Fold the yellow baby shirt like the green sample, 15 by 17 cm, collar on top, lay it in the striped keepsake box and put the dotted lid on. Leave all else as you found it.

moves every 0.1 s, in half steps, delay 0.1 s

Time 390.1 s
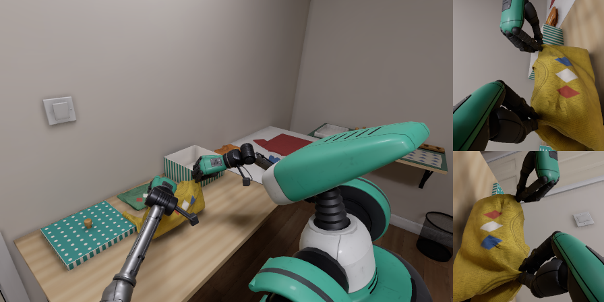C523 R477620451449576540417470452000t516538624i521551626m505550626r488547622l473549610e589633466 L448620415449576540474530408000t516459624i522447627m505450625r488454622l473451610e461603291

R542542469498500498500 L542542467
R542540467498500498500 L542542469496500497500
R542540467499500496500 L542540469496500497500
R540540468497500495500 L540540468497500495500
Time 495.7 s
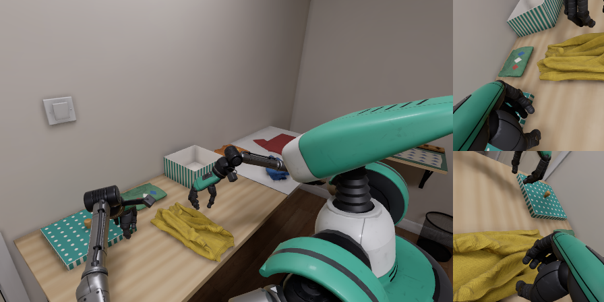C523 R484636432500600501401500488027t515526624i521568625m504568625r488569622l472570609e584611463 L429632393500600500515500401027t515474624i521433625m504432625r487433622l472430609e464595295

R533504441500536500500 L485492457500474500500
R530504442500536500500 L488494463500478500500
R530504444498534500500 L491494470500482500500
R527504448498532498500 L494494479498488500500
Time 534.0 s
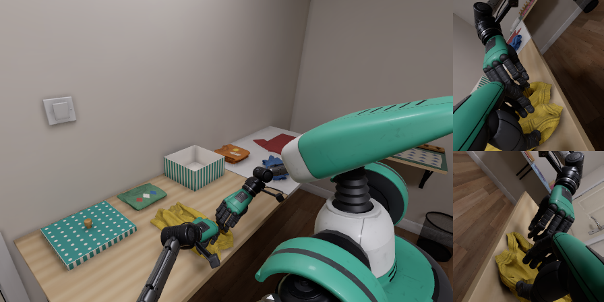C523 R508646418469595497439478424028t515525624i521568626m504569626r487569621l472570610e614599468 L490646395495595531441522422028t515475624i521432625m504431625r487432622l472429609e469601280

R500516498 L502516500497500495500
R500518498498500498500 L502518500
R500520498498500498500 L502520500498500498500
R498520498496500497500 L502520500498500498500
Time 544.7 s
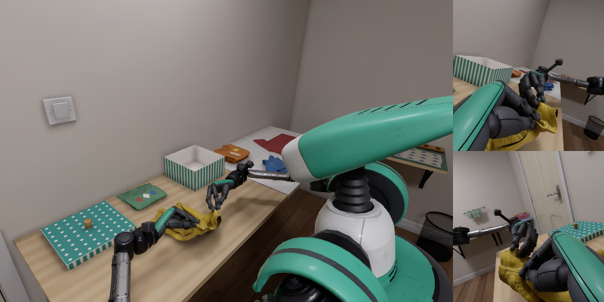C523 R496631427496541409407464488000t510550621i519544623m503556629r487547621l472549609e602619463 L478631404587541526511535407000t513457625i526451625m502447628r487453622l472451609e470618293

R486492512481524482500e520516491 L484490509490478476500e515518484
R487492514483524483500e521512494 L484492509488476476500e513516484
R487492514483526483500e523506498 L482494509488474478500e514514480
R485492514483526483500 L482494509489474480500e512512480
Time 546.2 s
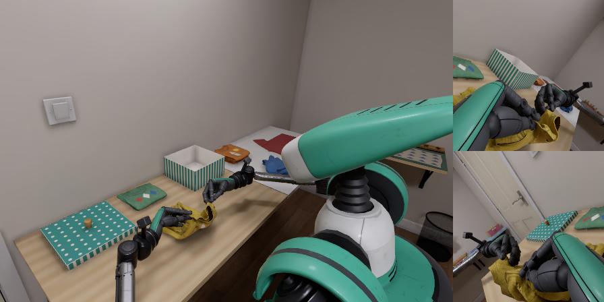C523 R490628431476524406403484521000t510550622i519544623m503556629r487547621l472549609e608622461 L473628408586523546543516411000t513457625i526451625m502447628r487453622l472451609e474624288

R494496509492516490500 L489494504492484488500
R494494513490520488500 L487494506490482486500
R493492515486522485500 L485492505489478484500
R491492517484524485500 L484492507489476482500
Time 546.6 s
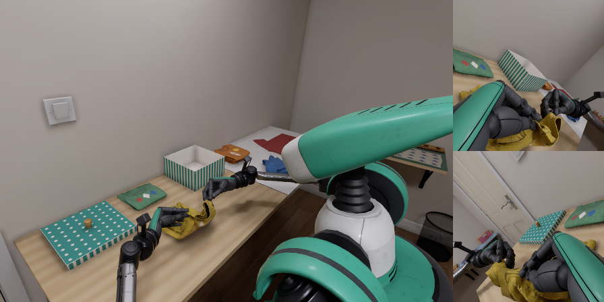C523 R489627434467520408406493532000t510550622i519544623m503556629r487547621l472549609e611620462 L470627410582519554554507416000t513457625i526451625m502447628r487453622l472451609e474622285

R489492516485526483500 L481492507487476481500
R489496516487524483500 L481496507487476481500
R487496516487522483500 L482496509487478481500
R487500514487522481500 L484498509487480483500
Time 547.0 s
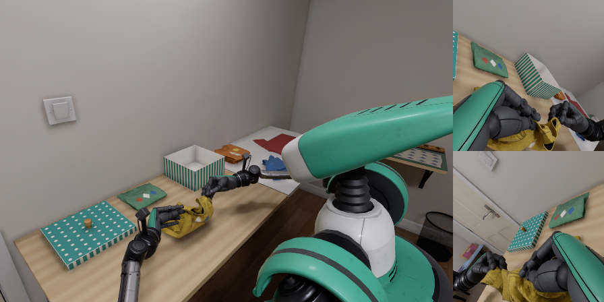C523 R486626438453515413413508548000t510550622i519544623m503556629r487547621l472549609e614615463 L466626412573514566568491427000t513457625i526451625m502447628r487453622l472451609e473617282

R487500516487522481500 L484500509485480483500
R485500516487520481500 L482500509485480481500
R483500517485520479500 L482500511485478481500
R483500515485520479500e479422517 L479502513483478481500
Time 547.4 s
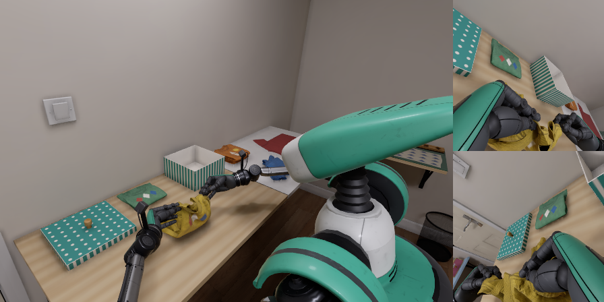C523 R483626441443514419423524559000t509550621i519543623m503556629r487547621l472549609e614607466 L462626414565513575575475439000t513457625i526451625m502447628r487453622l472451609e470608281

R483500515485520479500e473408514 L479500513483480479500t505472488i494514494m502513493e478420519
R483502517486520477500e466400508 L479500513483482479500t505468486i493516493m503515493e482420523
R483502517486520477500t508518492i500490495m501485492e459394503 L478502512481482480500t506464483i493518492m503516492e485428526
R484502520486518477500t509522489i500488494m502484491e456400494 L479504513481482480500t506460479i492519491m502517491e489448527
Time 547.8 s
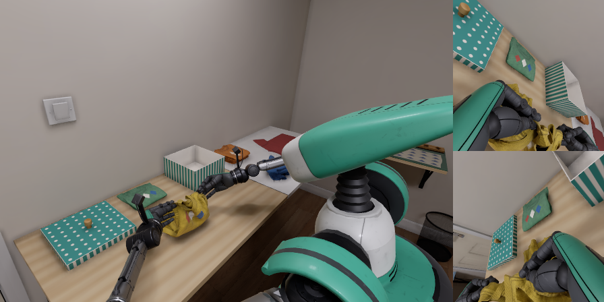C523 R479626444434515426437542565000t509550621i519543623m503556629r487547621l472549609e609590469 L457626417556514582578458454000t513456625i526451625m506445629r487453622l472451609e466594285

R484502520486514477500t509526486i499486493m502483491e461420489 L479504513481484480500t507464482i494519491m498518490e492464523
R484502520488512478500t510529483i498485492m502481490e467448490 L480502511483486481500t509460479i496522489m501519490e494478521
R485506518488512478500t509528484i498486492e471472493 L482504511483490483500t508467485i497518492m502516492
R485504514487510479500t509520490i499492496m502483492e476488496 L483504513485490483500t506475490i497514494m500515493
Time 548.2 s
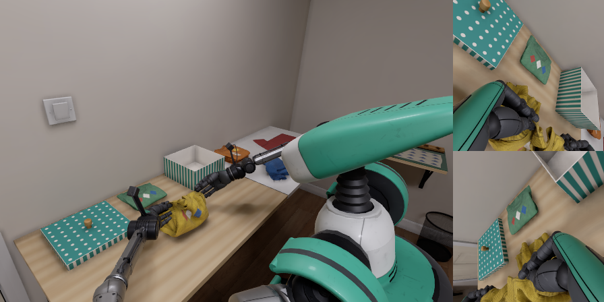C523 R475627449429519432451557566000t510551621i520540622m504557629r487547622l472549609e601574468 L453627420549518585576443469000t511456625i523450626m505445629r487453622l472451609e464586290

R486510512487508479500t506512495i499496498m499485493e478494496 L486508512485492483500
R486508512489508482500e480496497 L484508511485492483500m504514493
R486510512489508482500e474502497 L486508512485492483500i495511495
R486514512489506480500m503486493e478506498 L486514512485492483500
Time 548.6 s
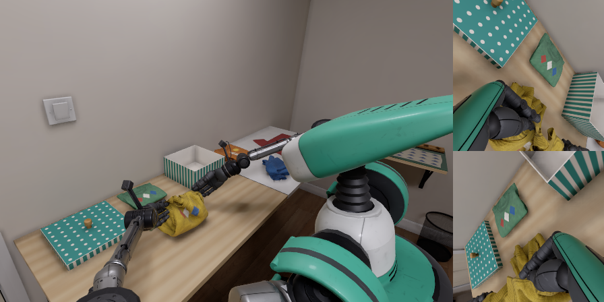C523 R472629451428523435464568564000t508550621i518541622m501556629r487547622l472549609e596572467 L449629423546522586570431480000t511456625i526453625m504445629r487453622l472451609e463584295

R484512511489506480500e474500495 L486512512484494485500
R486508510489506482500e476500496 L486510512484496485500
R488510508489506482500e474502495 L488510508486496485500
R488516510489504482500e470504495 L488516508484496485500
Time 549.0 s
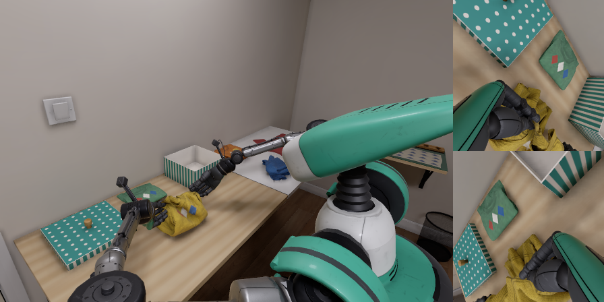C523 R469632454428527436476577559000t508550621i518541622m504556629r487547622l472549609e591572466 L447632425545527585562422491000t511455625i525452625m505444629r487452622l472451609e463583300

R484512511491504482500e469500492 L484510511484496485500
R486516510491504480500 L486514512482496485500
R486518510492504478500 L488518510480496486500
R486512510491502480500 L488514510482496487500
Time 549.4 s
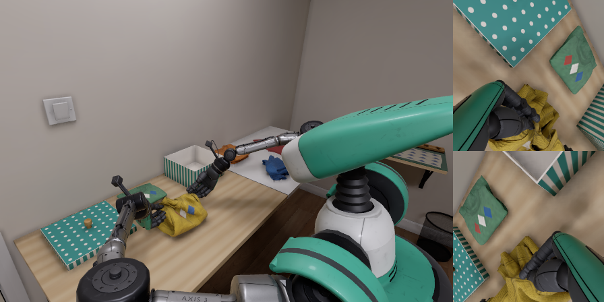C523 R466635456431532436489584553000t508550621i518541622m504556629r487547622l472549609e585573465 L444635427546532583554416502000t511455625i525451625m505444629r487452622l472451609e462584307

R488514508491502480500 L490514510486496487500
R493510505495502485500 L493512507489498492500
R496506501495502491500t509517492i501493496m501487493 L495506503491500494500
R498502502t510521489i500490495m501486492 L498502502
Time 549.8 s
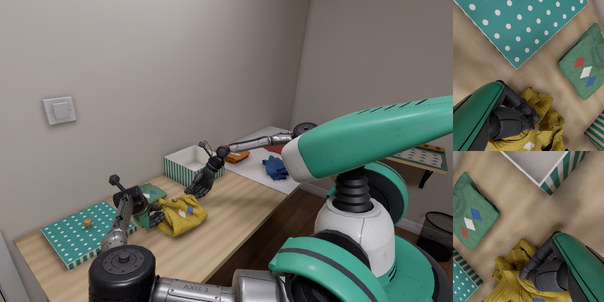C523 R464638458434537435501587549000t508550621i518541622m504555629r487547622l472549609e578575463 L442638429547537580547413512000t511455625i525451625m505444629r487452622l472451609e462584314

Rt510525486i500488493m501484491
Rt510528483i499486492m501482490
Rt511530480i498486491m502481489
Rt512531479i498487492m502480489
hold
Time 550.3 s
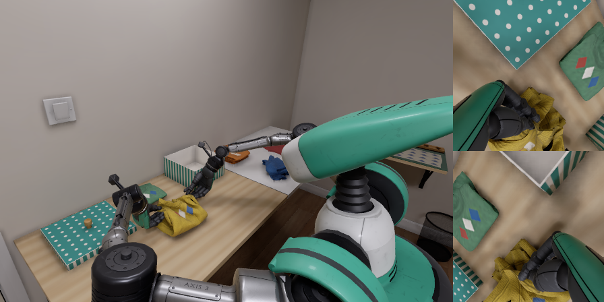C523 R464638458434537435501588548000t509553620i520538621m503556629r487547622l472549609e577575463 L442638429548537580546412513000t511455625i525451625m505444629r487452622l472451609e462584316

Rt512530480
L498498500
hold
hold
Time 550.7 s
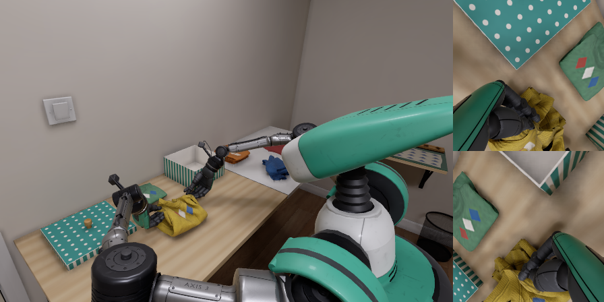C523 R464638458434537435501588548000t510554620i520538621m505557629r487547622l472549609e577575463 L441638429547537580546412513000t511455625i525451625m505444629r487452622l472451609e462584315

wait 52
R500500500500500498500 L500500500
R498502500501500496500 L500502500498498500500
R496504501501500494500 L497504504494498497500
R494506501499502492500 L497506506492498497500
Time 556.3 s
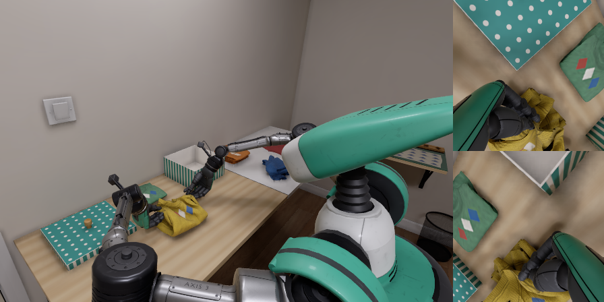C523 R464639458435538435503587548000t510554620i520538621m505557629r487547622l472549609e577575463 L441639429547538580546412514000t511455625i525451625m505444629r487452622l472451609e462584316

R492506501497502491500 L497506508492500497500
R491508503499502492500 L497508506490498496500
R494508501500502490500 L497506506490498496500
R494508501500502490500 L497508506490498498500
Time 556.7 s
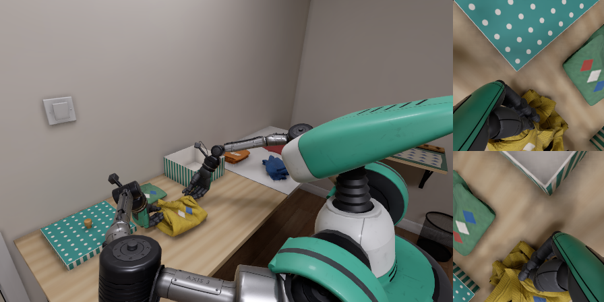C523 R462640458436542435509587548000t510554620i520538621m505557629r487547622l472549609e573576461 L440640430547542578544412520000t511455625i525451625m505444629r487452622l472451609e463584320

R494506501499500492500 L497508506492498499500
R494508501501500492500e485512493 L497508504492498499500
R494508501501502492500 L497508504492500499500
R496510499501502492500 L499508504492500499500
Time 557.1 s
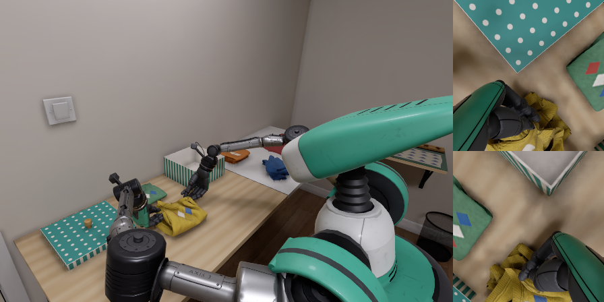C523 R461642459438545436514587548000t510554620i520538621m505557629r487547622l472549609e569577460 L440642431547545576542413525000t511455625i525451625m505444629r487452622l472451609e464584324

R496508499501500494500 L499510504494500499500
R496510499501500494500 L497510504494498499500
R496508499501502494500 L499510504494498499500
R496508499501502494500 L499508504494498499500
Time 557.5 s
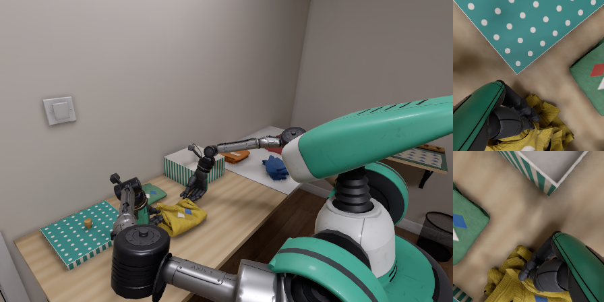C523 R460644459440549436519586548000t510554620i520538621m505557629r487547622l472549609e566578458 L439644432547548574542414530000t511455625i525451625m505444629r487452622l472451609e464585328

R496506499501500496500 L500506502494500499500
R498504500501500496500 L500504500
R500502500 L500502500
hold
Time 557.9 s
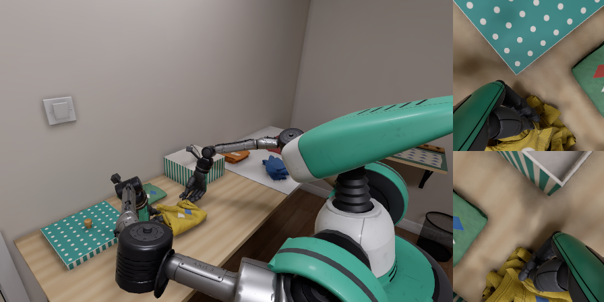C523 R460646459442551437523585548000t510554620i520538621m505557629r487547622l472549609e563579457 L439646432547551572541415533000t511455625i525451625m505444629r487452622l472451609e465585331

L500500500
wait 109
Rt510528482i498489493m500482490l500501501 Lt506477491m500514493l500499500
Rt508513492i500500499m499488492r500506501l499506501 Lt505488496i496504498m499507495r500495500l499495500
Rt506490502i501516504m498500495r500511500l499511501 Lt504506499i497493500m499494498r500490500l499485501
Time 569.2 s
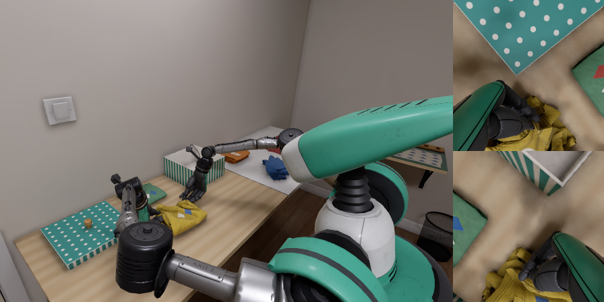C523 R460646459442552437523585548000t510554619i520538621m508558629r487547622l472549609e563579456 L439646432547551572541415533000t511455625i525451625m504444629r487452622l472451609e465586331

Rt505475505i502526506m498507498r500515501l500518501 Lt504516500i497485500m500489498r500481501l500485500
Ri501524505m500506498r501510499l501513500 Lt506518500i498484500m501490498r501487500
Ri501519503r500508500l502506499 Lt504515500i498488500m501495498l501494499
Ri500506500m499502499l501502499 Lt501505500i500496500
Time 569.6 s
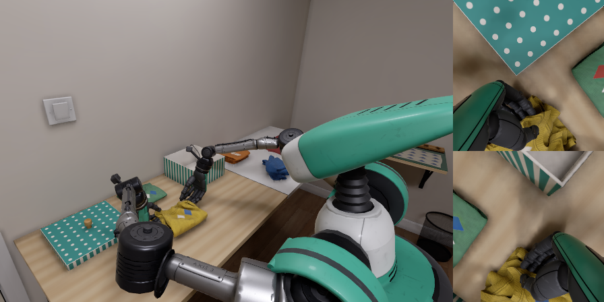C523 R460646459442552437523585548014t514534624i521561625m505564626r488562622l472566610e563579456 L439646432547551572541415533019t515469624i521436625m504434627r487436622l472436610e465586331

Li500501500m500501499
hold
Rt500499500 Lt499499500
hold
L500498498
hold
L498496498
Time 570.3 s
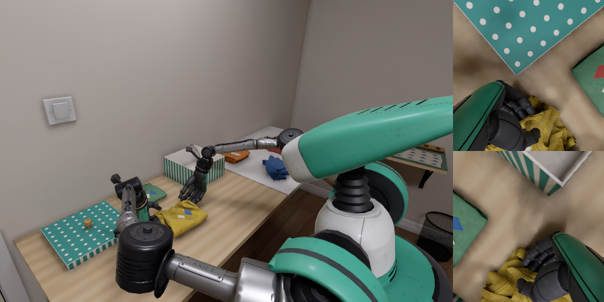C523 R460646459442551437523585548021t515529624i521564625m504565625r487565622l473567609e563579456 L439646432547551572541415533022t515472624i521435625m504435625r488435622l472433609e465585331

R502498500
R502496500
R502496502 L498496498
R504496503 L497496495
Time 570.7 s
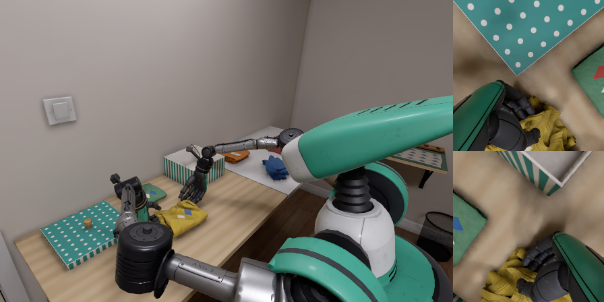C523 R460646459442552437523585548021t515529624i521564625m504565625r487565622l473567609e563579457 L439646432547551572541415533022t515472624i521435625m504435625r488435622l472433609e465585330

R507496505 L495496491
R513494508 L494496487
R516492513 L493492483e496490487
R520492514 L491492480
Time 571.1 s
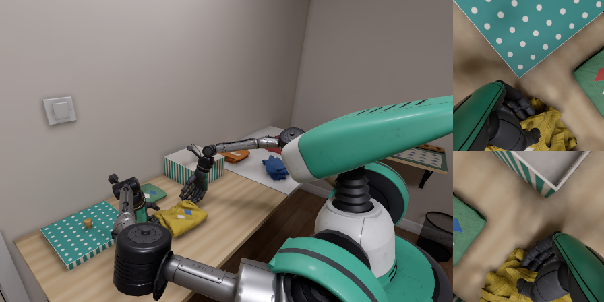C523 R461645460442552437523585548021t515529624i521564625m504565625r487565622l473567609e565578457 L438645430547551572541415533022t515472624i521435625m504435625r488435622l472433609e465585329

R522490516 L490492478
R522490516 L490492476
R522490514 L490490474
R520490514 L490492474
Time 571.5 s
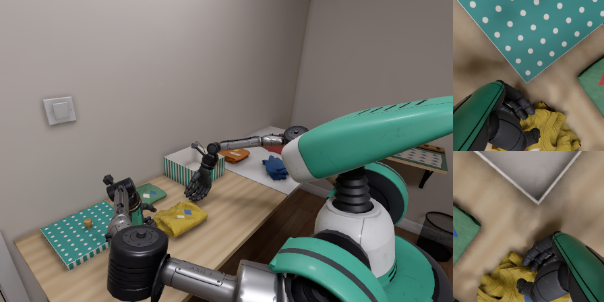C523 R465643463442551437523585548021t515529624i521564625m504565625r487565622l473567609e569577460 L436644426547551572541415533022t515472624i521435625m504435625r488435622l472433609e464584325

R518490511 L490490476
R519488507502498500500 L492488478500502502500
R520486503506496501500 L492486478499506506500
R520482502510494502500 L490486476500510510500
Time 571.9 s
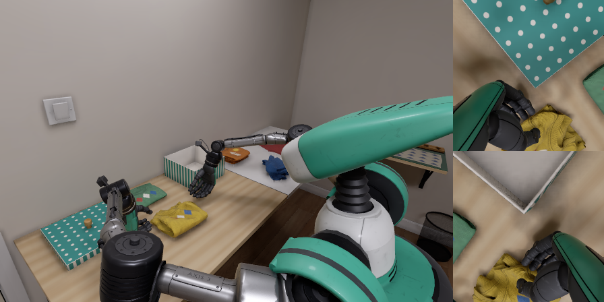C523 R469642466442552437522584549021t515529624i521564625m504565625r487565622l473567609e573576461 L433642421547551572541415533022t515472624i521435625m504435625r488435622l472433609e463583321

R522482500512492500500 L492484476500514512500
R525478498516490501500e520466502 L492482476500518514500
R525478494520488502500e524462500 L494480477499522516500
R524478492522486502500e528468501 L494480477501522518500
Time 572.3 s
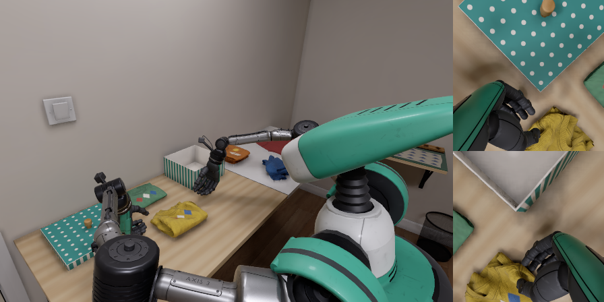C523 R474638466445557439519580557021t515529624i521564625m504565625r487565622l473567609e578571462 L432639416550555567551419528022t515472624i521435625m504435625r488435622l472433609e463581317

R524482492522486500500e528484505 L494484477500524520500
R522482490524486500500e527492507 L496484479500524520500
R522486490522486502500e528490505 L497486481500524520500
R519488487522486502500 L499488484501524518500
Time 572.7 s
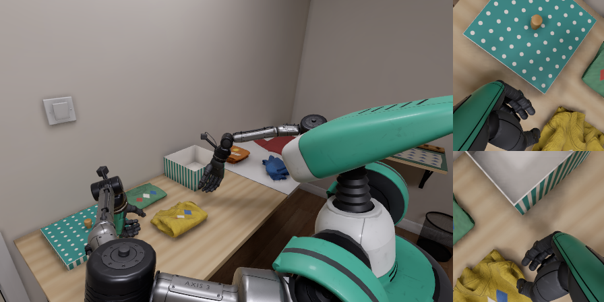C523 R479635464451566444512569571021t515529624i521564625m504565625r487565622l473567609e583567463 L430636411552562559566427518022t515472624i521435625m504435625r488435622l472433609e463579312

R515492486520488502500e516490501 L500492486499522518500e502486486
R513494484520488502500e516498503 L502494488499522518500e502490486
R513498484518488501500e512498502 L504494490501522518500e500496486
R511500482518488501500 L506498491501522518500e501498482
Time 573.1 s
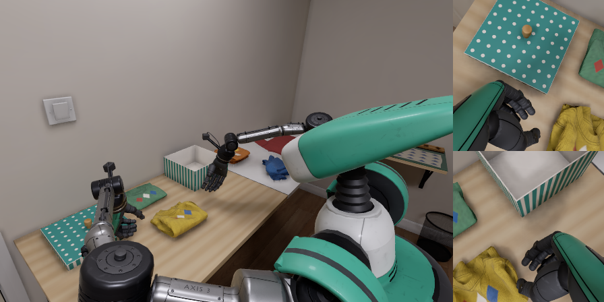C523 R482633462455574450504558581021t515529624i521564625m504565625r487565622l473567609e588565463 L430634408553569550577437506022t515472624i521435625m504435625r488435622l472433609e463577309

R507498481520488502500 L506496491501522518500
R510498479522488502500 L506496489501524518500
R510500477522488502500e504494499 L506496491500524520500
R508500475520488502500e506504503 L506496491500524522500
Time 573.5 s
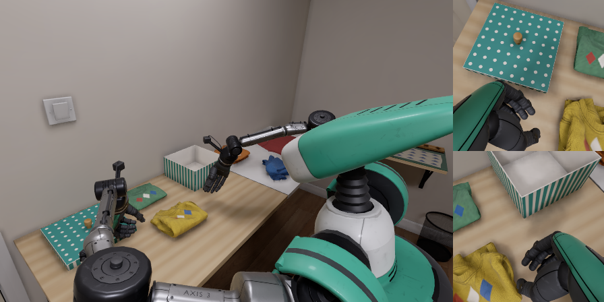C523 R485633458458580457496546589021t515529624i521564625m504565625r487565622l473567609e589562463 L431634406551575542585447492022t515472624i521435625m504435625r488435622l472433609e463576305

R508502475522486502500e502500500 L508496491500526522500
R508502475522486500500e499490496 L508496491500528520500
R506500475522486500500e495490495 L506498489500526520500
R505500472524486502500e493486493 L506496489500526522500
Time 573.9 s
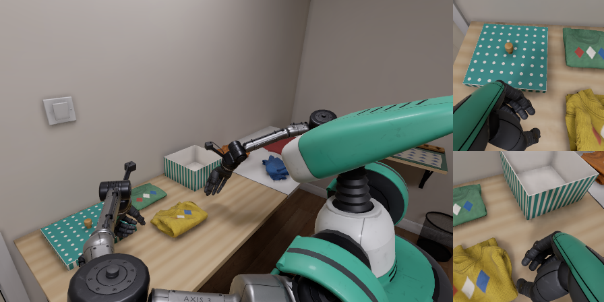C523 R486634454461586466487531594021t515529624i521564625m504565625r487565622l473567609e590562463 L432634403546582533589461475022t515472624i521435625m504435625r488435622l472433609e463576301

R505500470524486502500 L508496491500528524500
R507502471524486502500 L508498489500528524500
R507502473524486502500e490504498 L508498489500528522500
R505502470524486502500e489512502 L508498489500528522500
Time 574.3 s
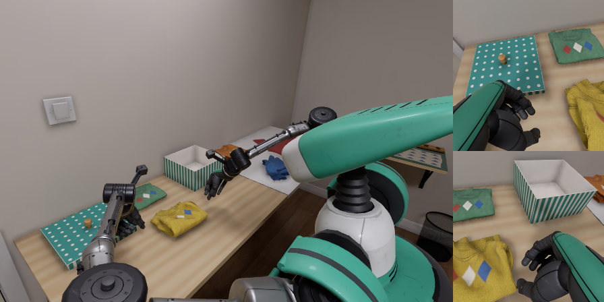C523 R487634448463590478477514596021t515529624i521564625m504565625r487565622l473567609e588559461 L433633401537589525587476457022t515472624i521435625m504435625r488435622l472433609e464576297

R503502470522486500500 L510498492500528524500
R503502470522486500500 L510496492500528524500
R505504470524486502500 L508498491500530522500
R504504468524484502500 L508498491500528522500
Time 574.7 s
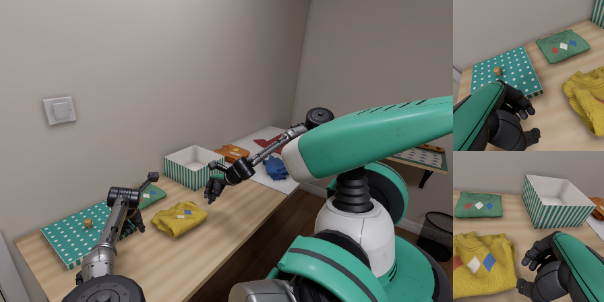C523 R488634444464593488468500595021t515529624i521564625m504565625r487565622l473567609e585559461 L434633399527594519581488442022t515472624i521435625m504435625r488435622l472433609e465577293

R503502470522486502500 L508498491500528522500
R503502470522486502500 L510498490500528522500e505500481
R503504470522486502500 L508498489500528522500e508496479
R503504470522486502500 L508498491500526522500
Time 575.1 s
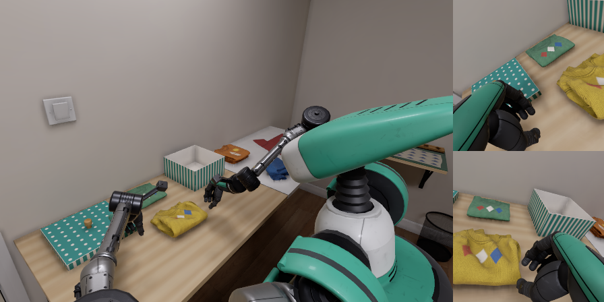C523 R489635437464593501457482589021t515529624i521564625m504565625r487565622l473567609e580558458 L435633397514598515566502425022t515472624i521435625m504435625r488435622l472433609e465577289

R503502472522488502500 L508498491502526521500
R503508472520488500500 L510504492500526520500
R501504474520488502500e475512492 L507500493500524520500
R503504474520488502500e478522498 L507498493501524518500
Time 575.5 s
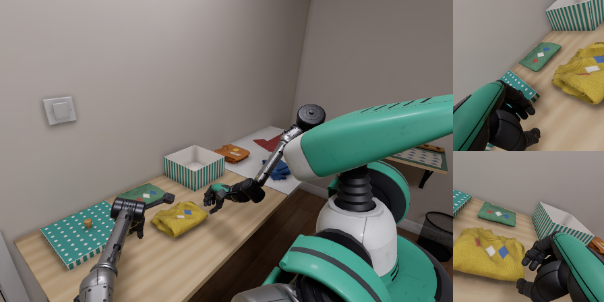C523 R489636432462592511450470582021t515529624i521564625m504565625r487565622l473567609e574556455 L436633395503599514552511415022t515472624i521435625m504435625r488435622l472433609e467578285

R502504476518488501500 L508498491501522518500
R500500478518490501500 L507494493501522518500
R502504476518490501500 L508500491499520516500
R502504476516490501500 L505502493499520516500
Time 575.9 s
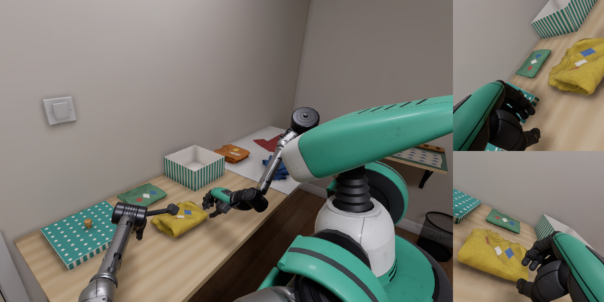C523 R489636428460590520444459572021t515529624i521564625m504565625r487565622l473567609e569558454 L437633394491598516535518408022t515472624i521435625m504435625r488435622l472433609e468580281

R502504478514490500500 L505500495499518516500
R501502482514492500500 L505500495500518514500
R501502484514492502500 L505500495500516512500
R501502484512494502500 L505500495502514511500
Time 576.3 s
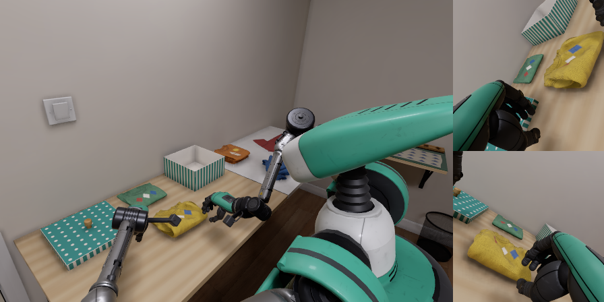C523 R489637423458586528439450562021t515529624i521564625m504565625r487565622l473567609e564558450 L438633392481597517517521404022t515472624i521435625m504435625r488435622l472433609e469581279

R501502484510494502500 L505500495500512510500
R500502486508494499500e485494483 L503500494500512510500
R500502490508494499500 L503498496501510508500
R499500492506496501500 L503498496501508506500
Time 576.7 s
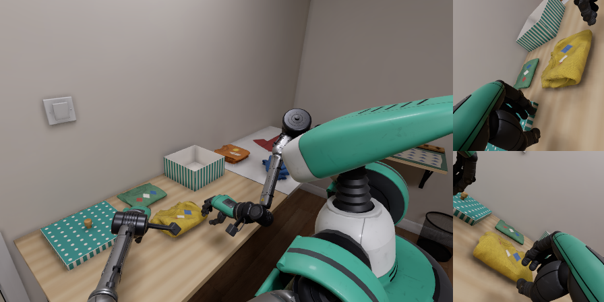C523 R489638420456584533437445555021t515529624i521564625m504565625r487565622l473567609e561558447 L439633391476595520506522403022t515472624i521435625m504435625r488435622l472433609e470582277

R501500494504498501500 L502500498499506504500
R501500496504498501500 L502500498500504502500
R500500498 L500500500500502502500
hold
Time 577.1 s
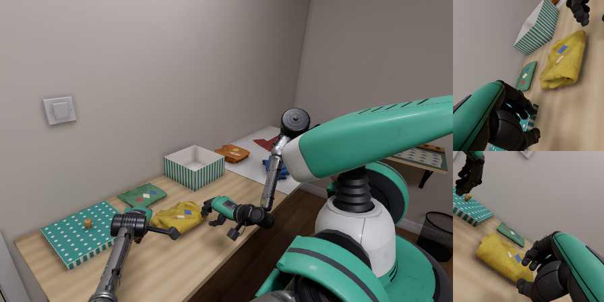C523 R489638418455582535436443551021t515529624i521564625m504565625r487565622l473567609e559558446 L439633391474594521501522403022t515472624i521435625m504435625r488435622l472433609e470582276

hold
R503500507498500500500 L502500500500502500500
R504500513496500499500 L502500502500504498500
R508500526494500499500 L499502506502508498500
